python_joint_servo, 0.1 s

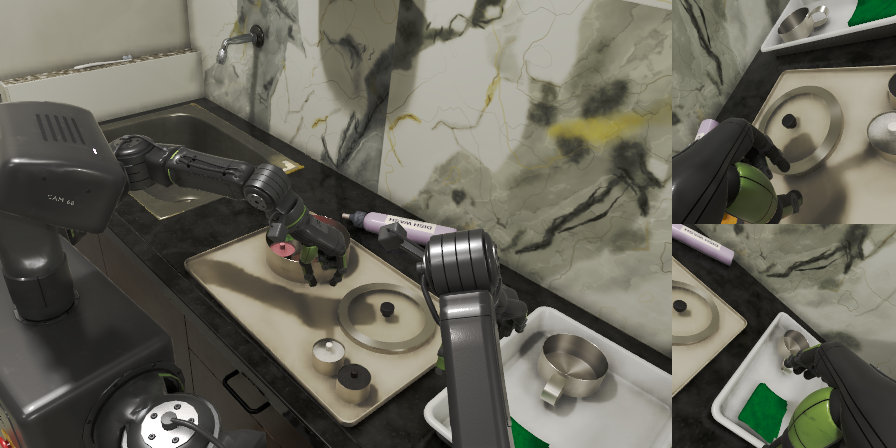R joints 93 76 -51 117 -95 98 -142, 406 -349 238, 0 0 -100, 100 0 0, 96, tips 15 -12 123, 21 106 124, 4 106 125, -13 107 122, -28 104 102. L joints 93 28 -85 103 73 -64 37, 491 -9 93, 0 -1 -100, -74 67 0, 11, tips 15 -28 124, 15 -66 125, 6 -43 74, -10 -40 66, -21 -39 59. Torso joints 332. Base. Camera -123 -557 768, 63 54 -55, 68 -73 6
right.servo_j([1.619, 1.325, -0.892, 2.034, -1.652, 1.718, -2.485])
right.gripper.move(0.096)
right.move_thumb(0.015, -0.012, 0.123)
right.move_index(0.021, 0.106, 0.124)
right.move_middle(0.004, 0.106, 0.125)
right.move_ring(-0.013, 0.107, 0.122)
right.move_little(-0.028, 0.104, 0.102)
left.servo_j([1.630, 0.492, -1.488, 1.798, 1.276, -1.123, 0.643])
left.gripper.move(0.011)
left.move_thumb(0.015, -0.028, 0.124)
left.move_index(0.015, -0.066, 0.125)
left.move_middle(0.006, -0.043, 0.074)
left.move_ring(-0.010, -0.040, 0.066)
left.move_little(-0.021, -0.039, 0.059)
torso.move(0.332)
base.move(0.000, 0.000, 0.000)

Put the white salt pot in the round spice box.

right.servo_j([1.616, 1.328, -0.893, 2.038, -1.652, 1.713, -2.484])
left.servo_j([1.628, 0.413, -1.486, 1.845, 1.259, -1.131, 0.685])
left.gripper.move(0.012)
left.move_little(-0.021, -0.039, 0.060)
torso.move(0.333)
